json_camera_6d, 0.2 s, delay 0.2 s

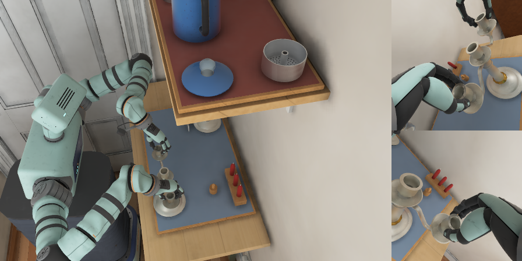R -86 218 1157, 2 63 78, 97 -21 14, 24, tips 13 21 104, 20 58 106, 5 59 105. L -135 68 1280, 2 63 78, -91 -31 27, 24, tips 13 -20 104, 20 -58 105, 6 -57 105. Base. Camera 1273, -3 -63 -78
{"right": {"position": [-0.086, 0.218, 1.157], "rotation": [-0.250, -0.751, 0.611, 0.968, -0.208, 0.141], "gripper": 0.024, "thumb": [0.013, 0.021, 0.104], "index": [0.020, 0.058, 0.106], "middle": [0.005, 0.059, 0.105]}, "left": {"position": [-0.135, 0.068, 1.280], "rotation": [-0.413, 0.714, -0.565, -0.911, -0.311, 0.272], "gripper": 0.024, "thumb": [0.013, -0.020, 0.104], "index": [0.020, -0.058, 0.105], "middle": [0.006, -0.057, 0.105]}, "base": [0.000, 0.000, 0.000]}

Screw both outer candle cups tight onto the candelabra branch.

{"right": {"position": [-0.085, 0.217, 1.157], "rotation": [0.486, -0.684, 0.544, 0.873, 0.367, -0.321], "gripper": 0.010, "thumb": [0.014, 0.031, 0.102], "index": [0.019, 0.052, 0.104], "middle": [0.005, 0.054, 0.103]}, "left": {"position": [-0.135, 0.068, 1.280], "rotation": [-0.928, 0.303, -0.216, -0.371, -0.719, 0.588], "gripper": 0.010, "thumb": [0.014, -0.030, 0.102], "index": [0.019, -0.051, 0.104], "middle": [0.006, -0.053, 0.104]}, "base": [0.000, 0.000, 0.000]}
